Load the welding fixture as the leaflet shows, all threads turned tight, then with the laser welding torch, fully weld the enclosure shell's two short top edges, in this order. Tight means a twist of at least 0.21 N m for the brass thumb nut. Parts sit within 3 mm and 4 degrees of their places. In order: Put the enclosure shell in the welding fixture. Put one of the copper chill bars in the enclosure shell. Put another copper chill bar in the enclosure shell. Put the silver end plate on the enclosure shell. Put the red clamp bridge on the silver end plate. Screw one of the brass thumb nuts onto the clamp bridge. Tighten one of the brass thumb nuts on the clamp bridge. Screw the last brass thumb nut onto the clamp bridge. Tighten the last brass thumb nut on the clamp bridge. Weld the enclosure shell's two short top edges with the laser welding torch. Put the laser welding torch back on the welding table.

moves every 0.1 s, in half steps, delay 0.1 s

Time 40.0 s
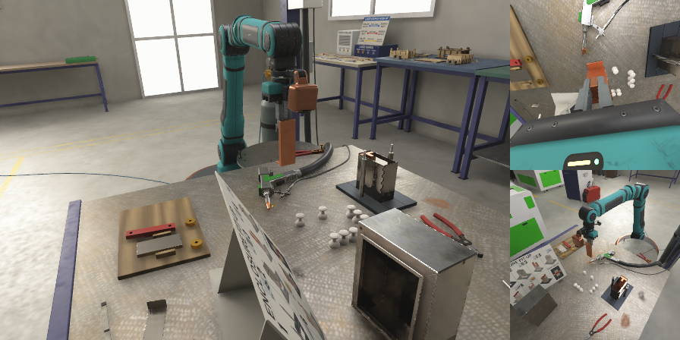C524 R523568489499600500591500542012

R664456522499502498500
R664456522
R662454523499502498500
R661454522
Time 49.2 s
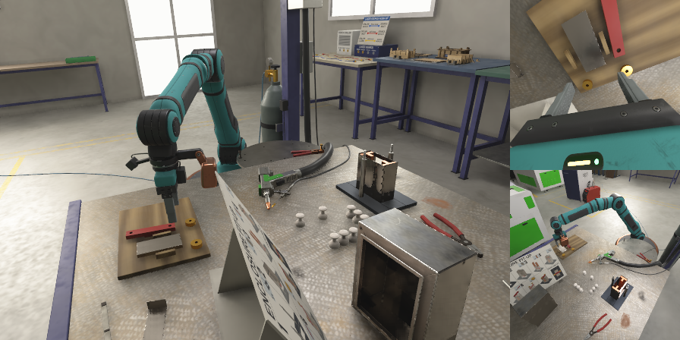C524 R437612446501600500481500598080

R388572467500472503500
R428578478
R461572490
R485546497498496501500
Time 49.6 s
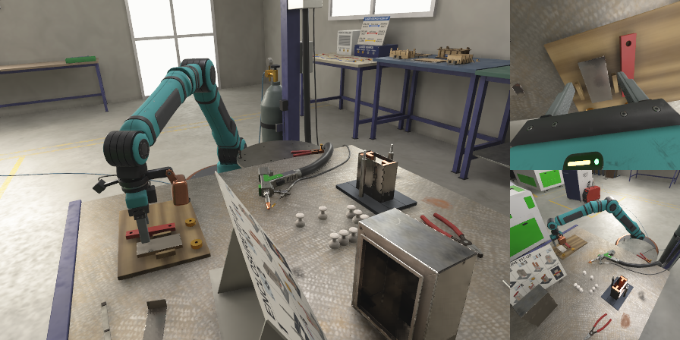C524 R423624441500600500469500595080

hold
hold
R501498502500500500500
hold
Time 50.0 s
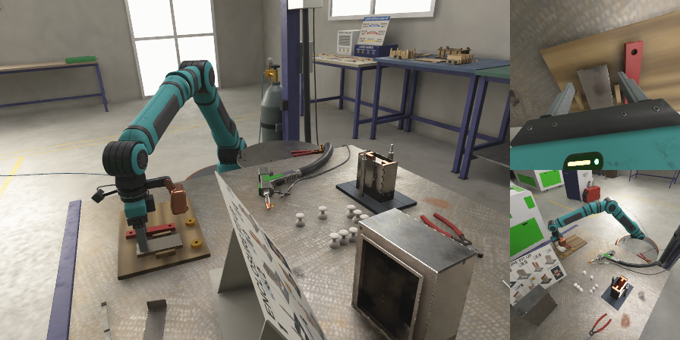C524 R422627441500600500468500595080

hold
R501498502500500500494
R501500502
R504506502
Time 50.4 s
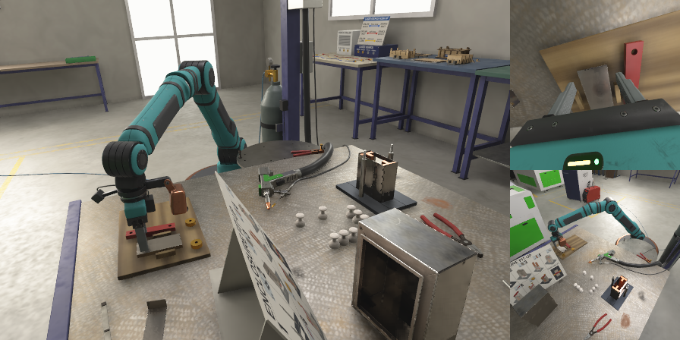C524 R422627441500600500468500595074

R506508501
R506512501
R504512502
R503512503
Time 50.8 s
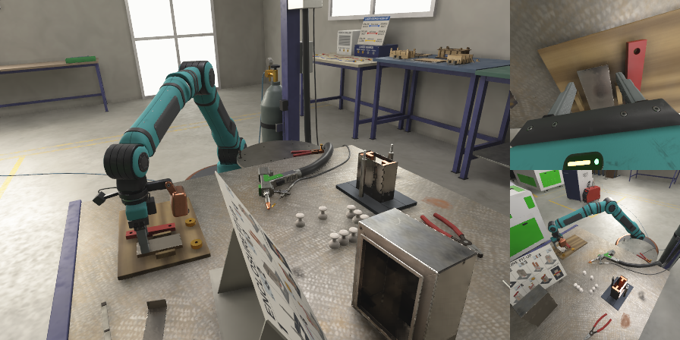C524 R423629441500600500468500595074

R503512503
R501512502
R501514502
R501512502
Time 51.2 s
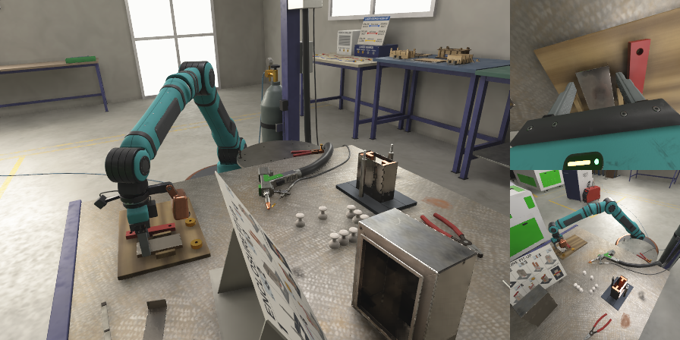C524 R423632441500600500468500595074

R501508502
hold
hold
R501498502500500500460
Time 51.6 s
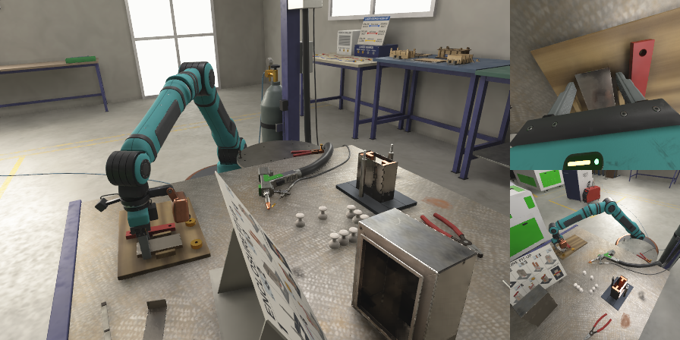C524 R423633441500600500468500595074

R501498502500500500460
R501498502500500500460
R500496503500502500490
R500496503500502500490
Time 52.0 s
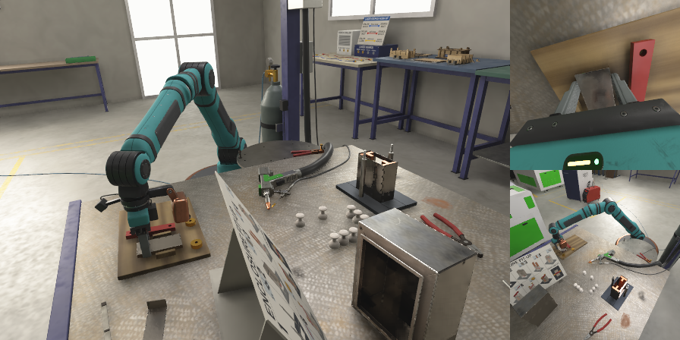C524 R423633441500600500468500595058

R500496503500500500490
hold
hold
hold
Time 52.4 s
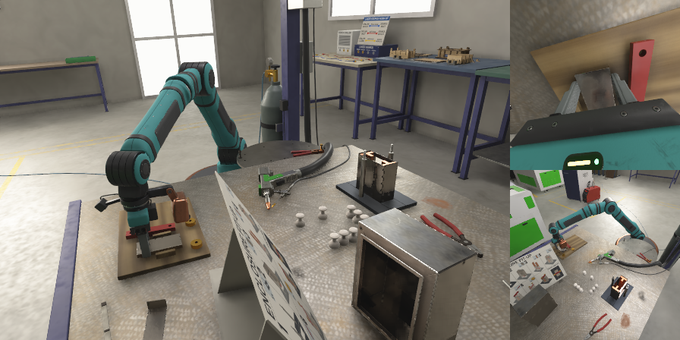C524 R423633441500600500468500595058

hold
hold
hold
hold
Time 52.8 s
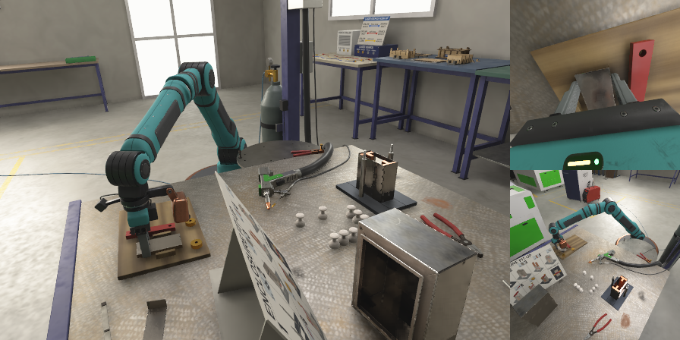C524 R423633441500600500468500595058

R504496502
R505496503
hold
hold
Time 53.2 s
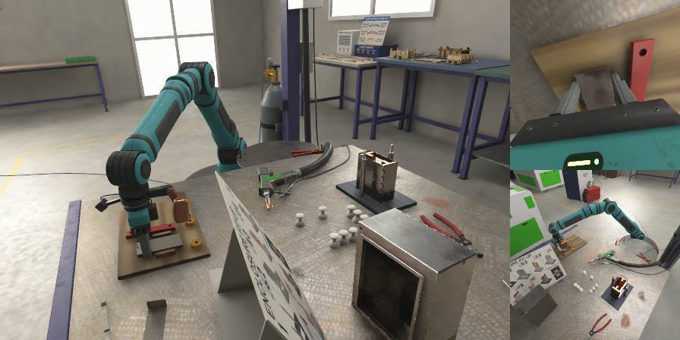C524 R423633441500600500468500595058

hold
R501496502
hold
R501494502
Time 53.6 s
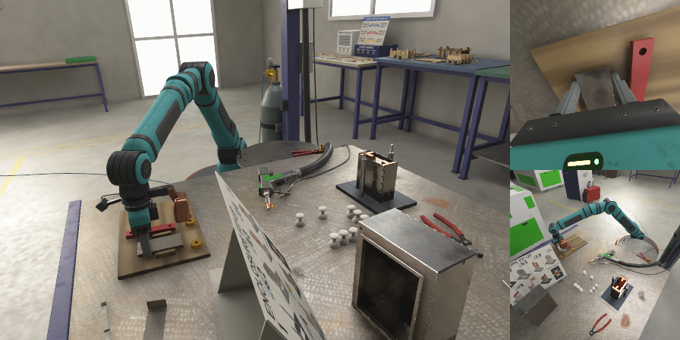C524 R423633441500600500468500595058

R503476503
R505452503
R523422510498494501500
R547400516500488500500
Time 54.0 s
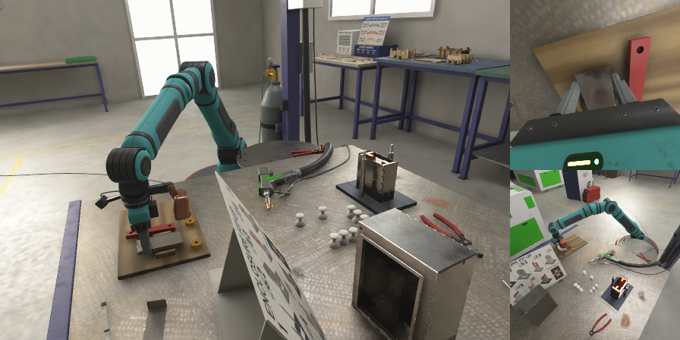C524 R424630441500600500468500595058

R582402529500478500500
R614414539500470500500
R638436548500464500500
R651448553500460500500
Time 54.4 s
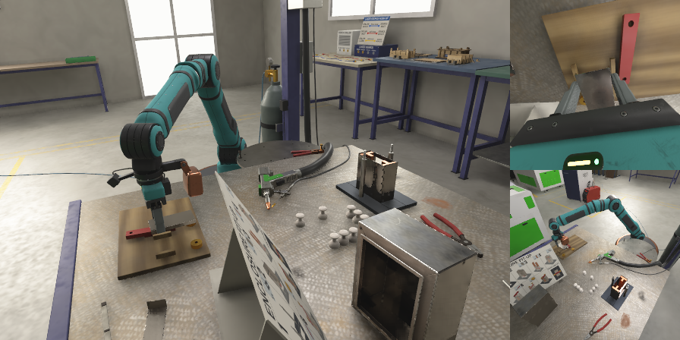C524 R436616445500600500458500591058

R656456554502458499500
R656458554502458499500
R656460554502458499500
R656458554502458499500
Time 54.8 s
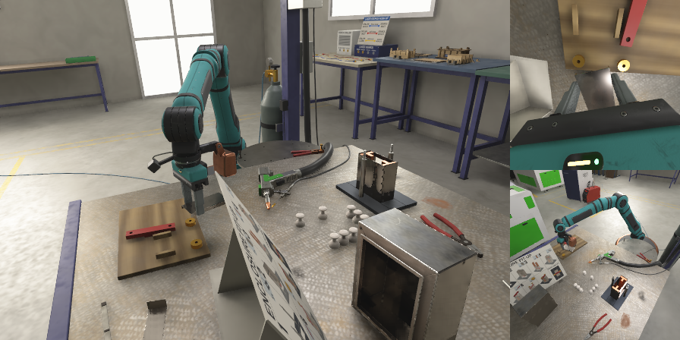C524 R459610453500600500439500579058

R658460556502458499500
R658458556502458499500
R658460556502458499500
R656458554500458500500
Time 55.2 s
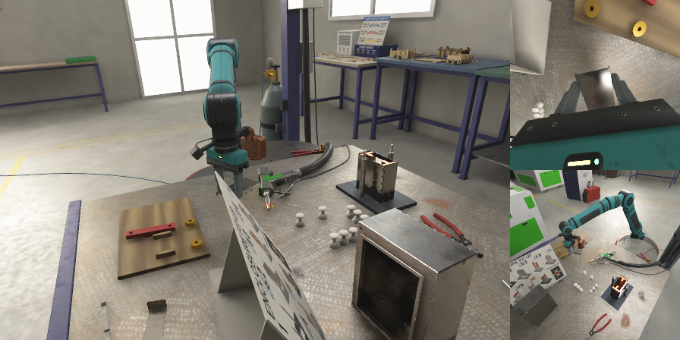C524 R483604461500600501423499563058

R656460554499458498500
R656460554500458497500
R658460556500458497500
R658460556502458499500
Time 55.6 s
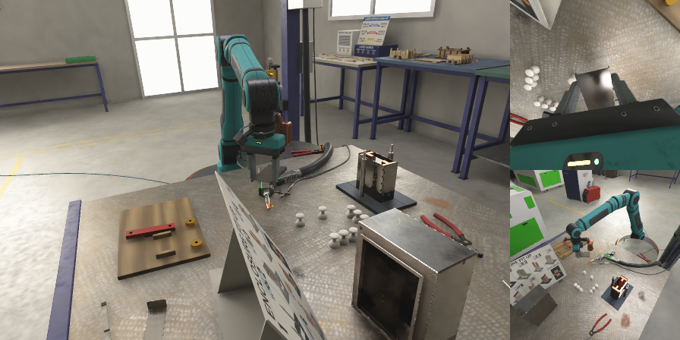C524 R507598469500600500411500545058

R656460554502458499500
R656460554502458499500
R656460554502458499500
R656460554500458500500
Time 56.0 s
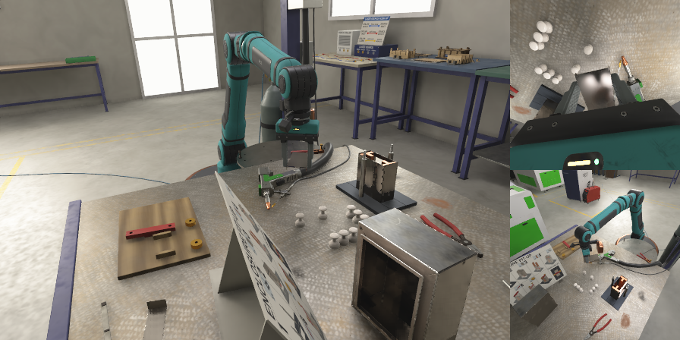C524 R531593477500600501403499524058

R656460554500458500500
R656460554500458500500
R655460552500456497500
R653460554502456499500
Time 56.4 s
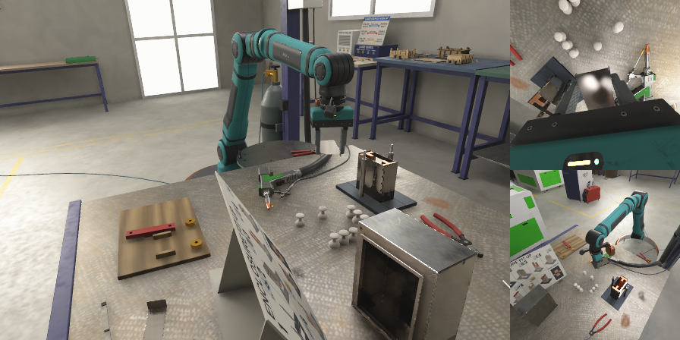C524 R555587485499600501400499501058

R653462554500456497500
R653466554502458499500
R651486553502460499500
R643514550502462499500
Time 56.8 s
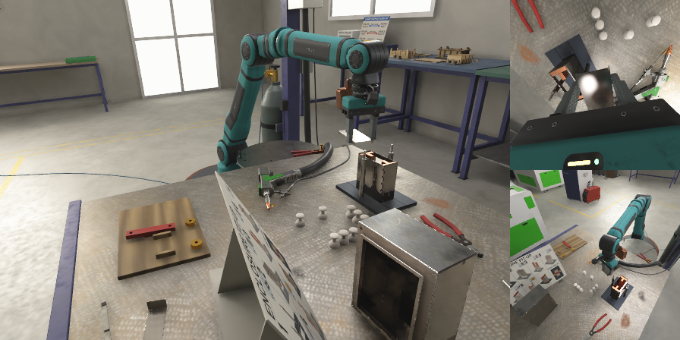C524 R582582494499600501403499476058

R615554541502468499500
R582584529500478497500
R545592518499486498500
R520584509
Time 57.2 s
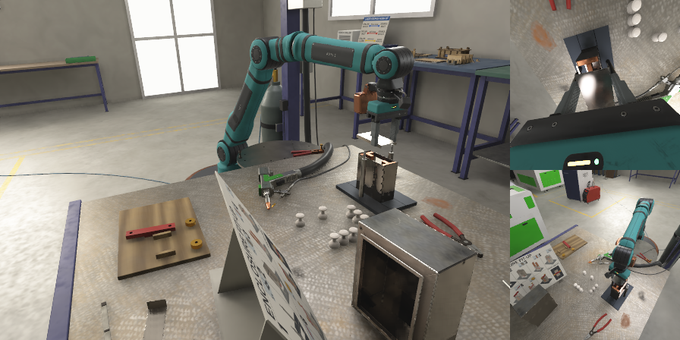C524 R598592499499600501407500462058

R507554505
hold
hold
hold
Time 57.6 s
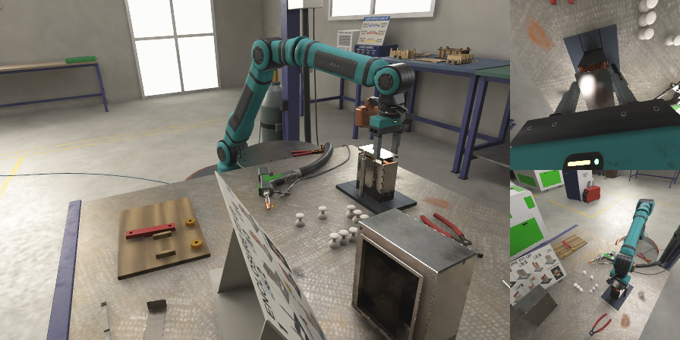C524 R599599499499600501408500461058

hold
hold
hold
R496496501
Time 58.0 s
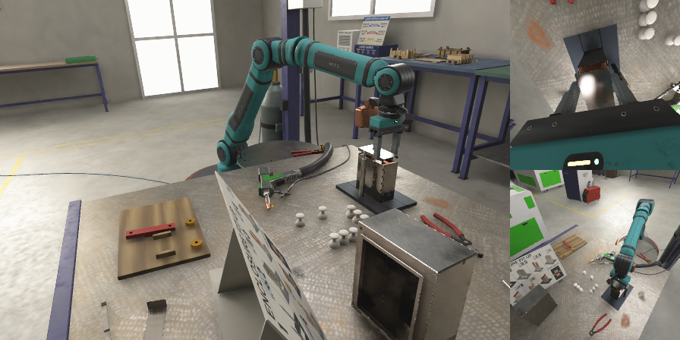C524 R599599499499600501408500461058

R494498499
hold
hold
R496496501
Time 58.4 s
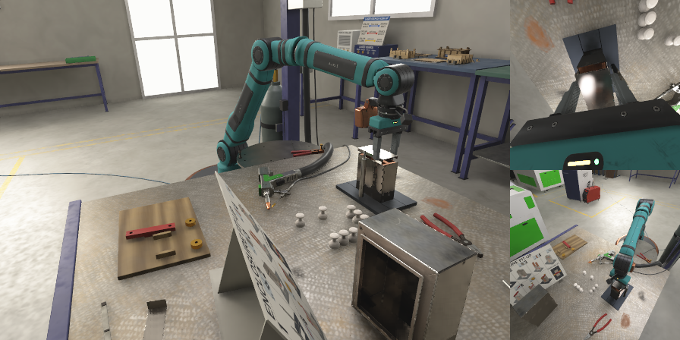C524 R598600499499600501408500461058

hold
hold
R498496501
R500500500502500499500
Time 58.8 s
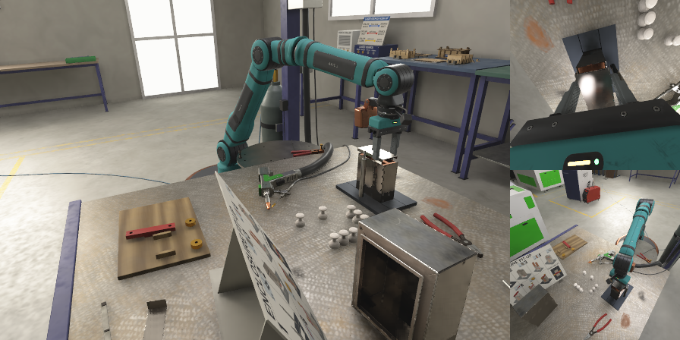C524 R598600499499600501408500461058

R502504499
R500508497503502500500
R499510498
R499510498
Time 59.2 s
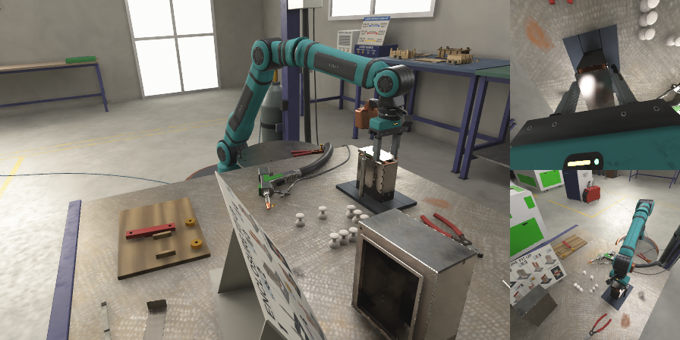C524 R599601498500600502408500461058

R498510501
R498510501
R498510501
R498510501
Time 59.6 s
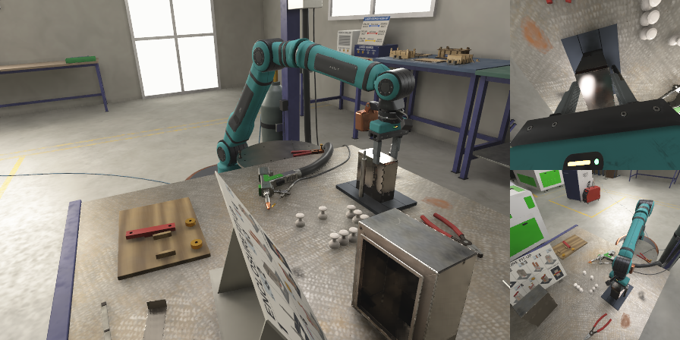C524 R599603498499600502408500461058

R498508501
hold
hold
hold
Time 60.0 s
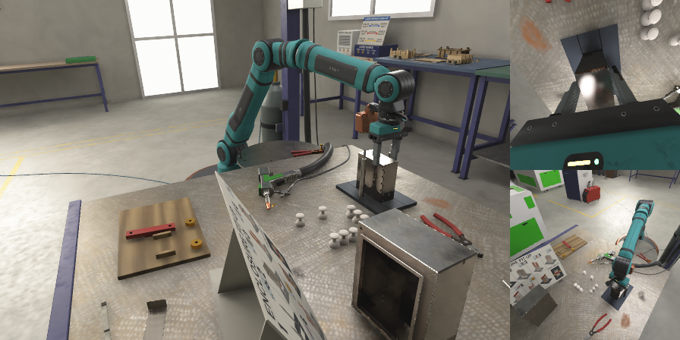C524 R599604498499600502408500461058

hold
R499500498
R500500497
R499500496
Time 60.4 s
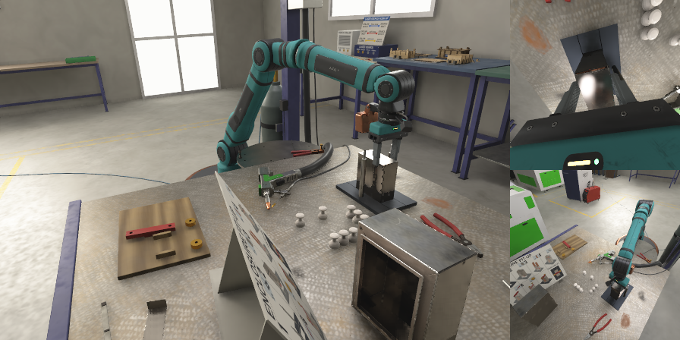C524 R599604498499600502408500461058

R500500497497500497500
R499500498495500497500
R499498498
hold
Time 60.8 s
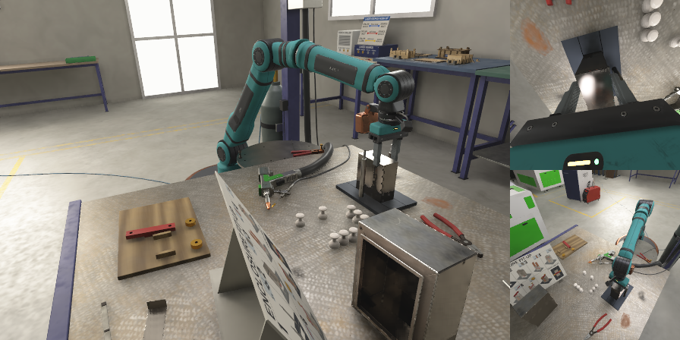C524 R599604498500600500408500461058

hold
hold
R498496501500500500500
hold
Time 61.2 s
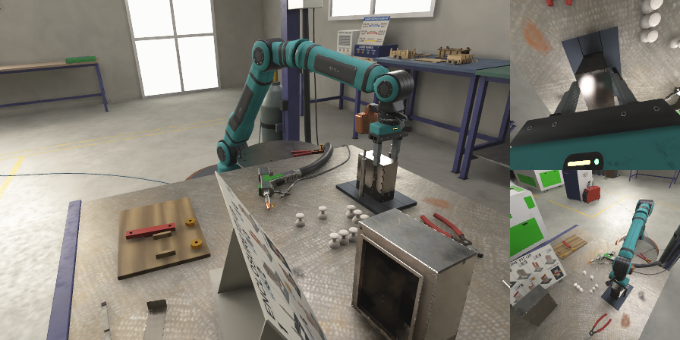C524 R599604498500600500408500461058

hold
hold
hold
hold
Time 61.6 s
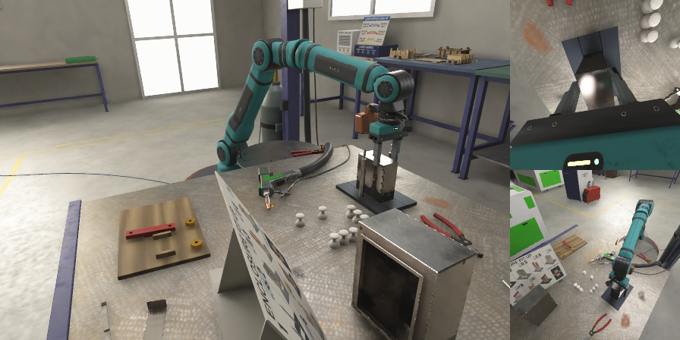C524 R599604498500600500408500461058

hold
hold
R498496501500500500510
R498496501500500500509
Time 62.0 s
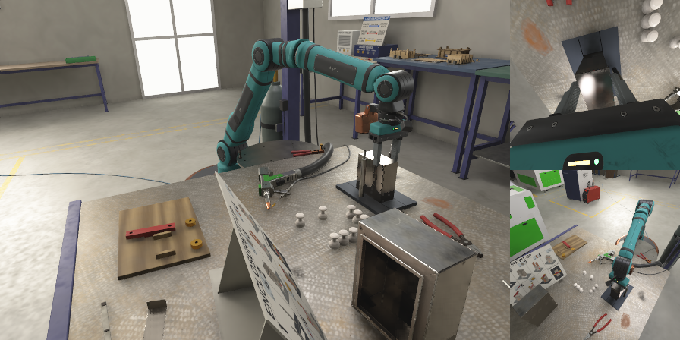C524 R599604498500600500408500461060

hold
hold
hold
hold
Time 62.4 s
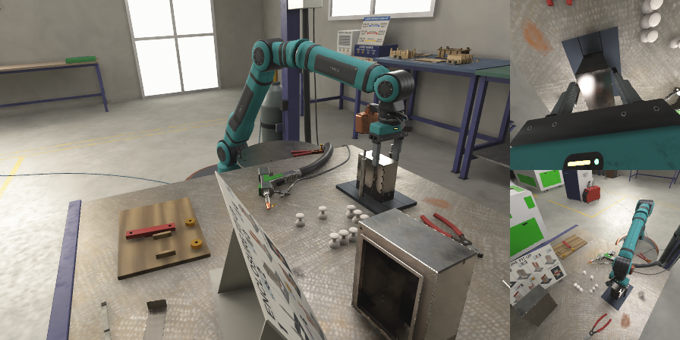C524 R599604498500600500408500461067

R497474500499500498500
R494448499499502498500
R482410497499504498500
R462388494499510498483
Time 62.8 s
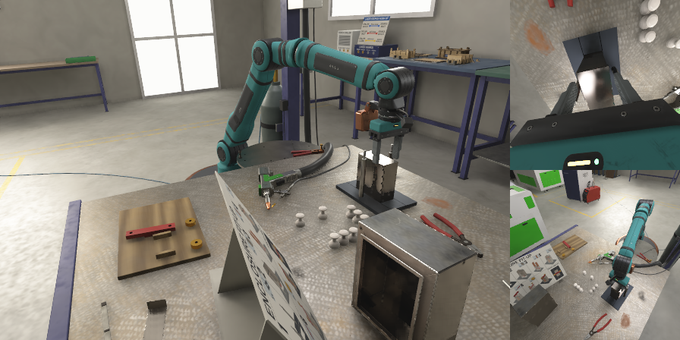C524 R599600498500600500408500461067

R423392485500520500500
R384412477500530500500
R351452468500538500500
R334486466500542500500
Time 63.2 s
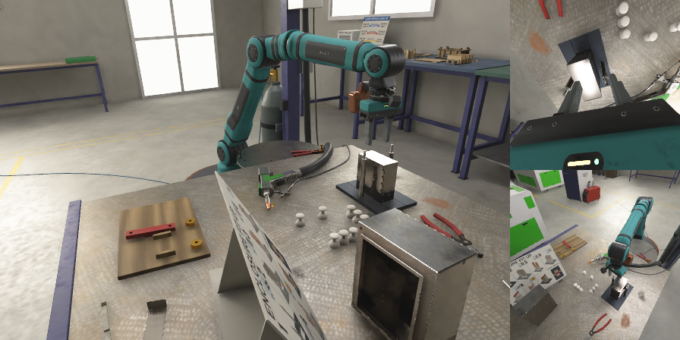C524 R584584494500600500403500474050

R327512464500546500500
R325524464500546500500
R323528462500548500500
R323530462500546500500
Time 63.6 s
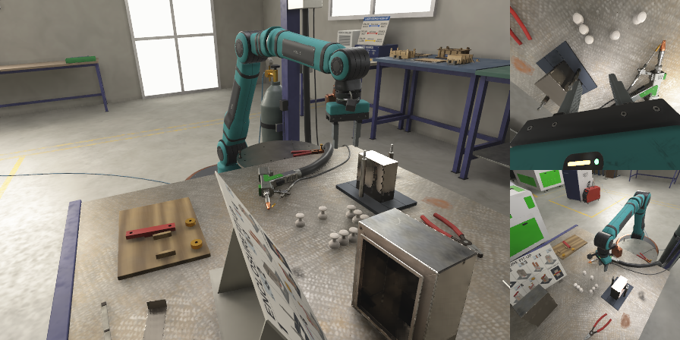C524 R562587489501600500400501495050

R323530462498546501500
R323532462500546503500
R323530462500546503500
R325530464500548500500
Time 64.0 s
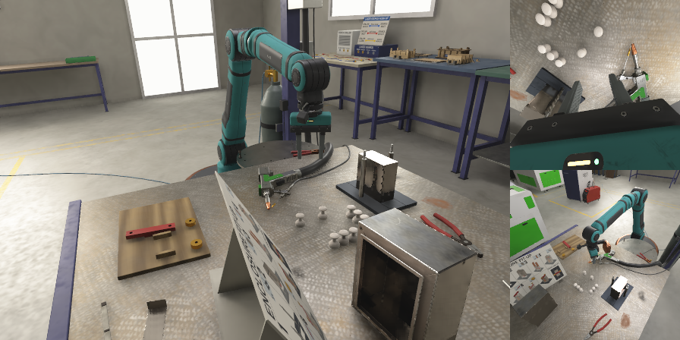C524 R535592483501600500402501519050

R325532464500546500500
R325532464500546500500
R325532464500546503500
R325530464500546503500
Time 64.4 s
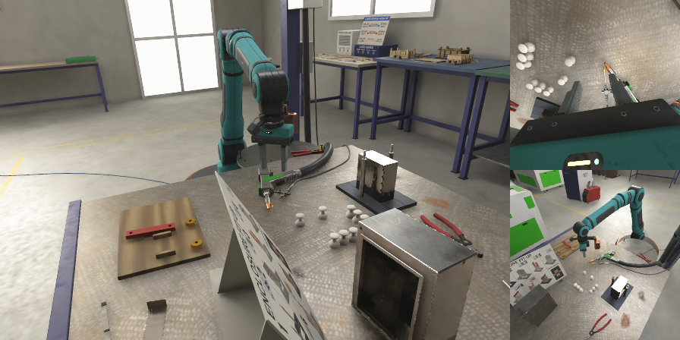C524 R508597478501600500410501543050

R325530464498548501500
R325532464500546500500
R325532464500546500500
R326532463501546502500
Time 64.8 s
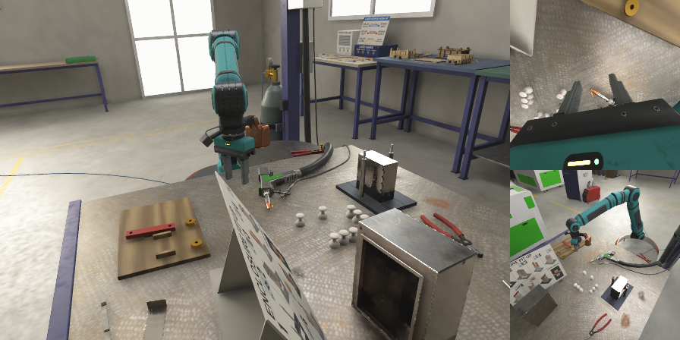C524 R481602472501600500423501564050

R326530463500546503500
R326530463500546503500
R326530463498546501500
R326530463498546501500
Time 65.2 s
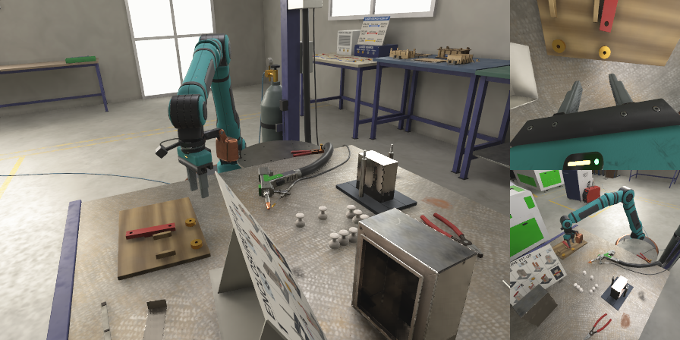C524 R454607466501600500441500581050

R326532463498548501500
R330534464498546501500
R350552469500540503500
R376568477500532503500
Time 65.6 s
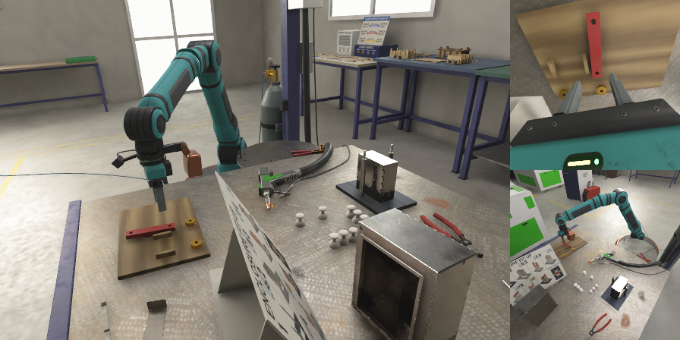C524 R428613460501600500463501593050

R418578484501522502500
R455572492
R482550497
R496526501498502501500
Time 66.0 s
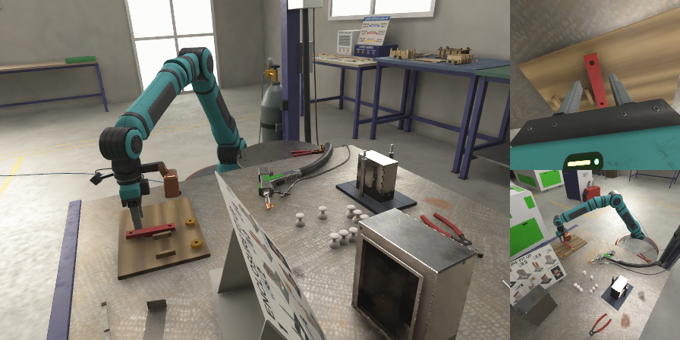C524 R415624457501600500474500597050

hold
hold
hold
hold
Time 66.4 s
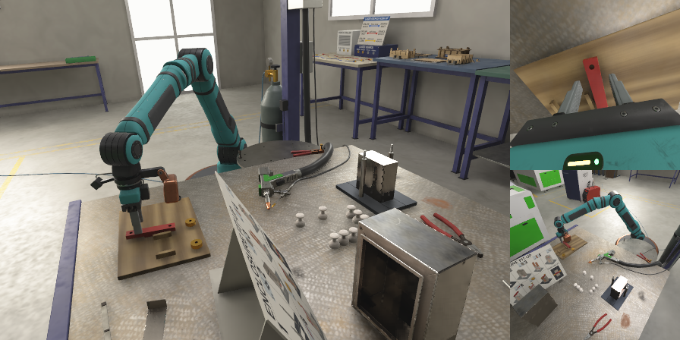C524 R414627457500600500475500597050

hold
hold
R504496502
R505496503
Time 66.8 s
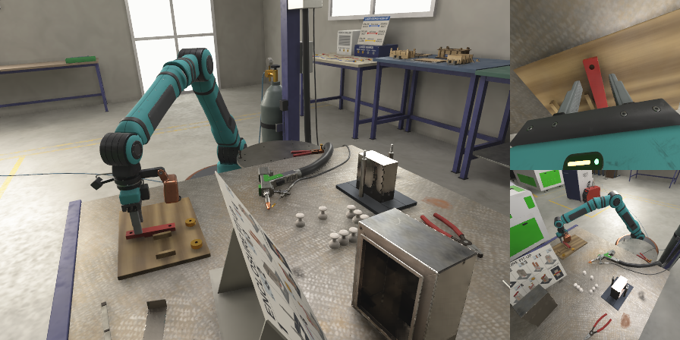C524 R414627457500600500475500597050

hold
hold
hold
R501498502
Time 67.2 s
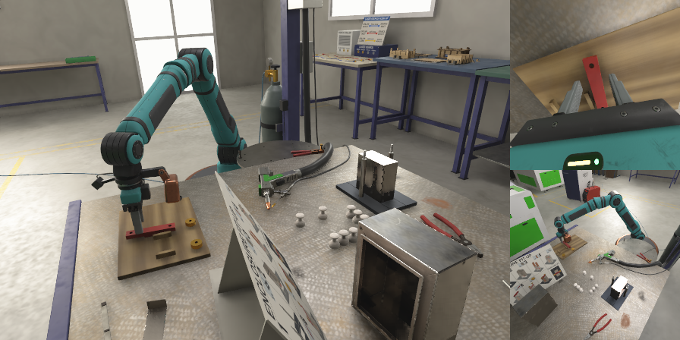C524 R415627457500600500475500597050

hold
R501498502500500500492
R501500502
R501506502
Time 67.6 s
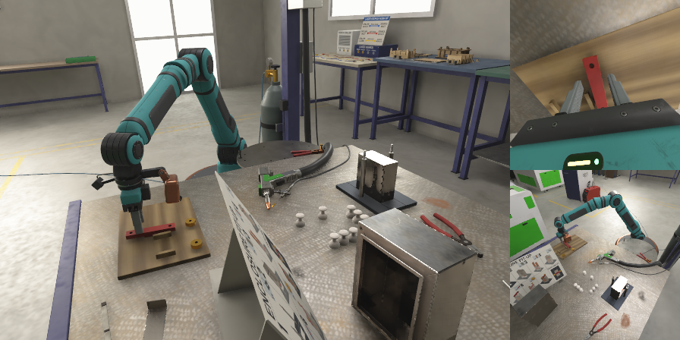C524 R415627457500600500475500597042

R501510502
R500512500
R500512503
R500512503
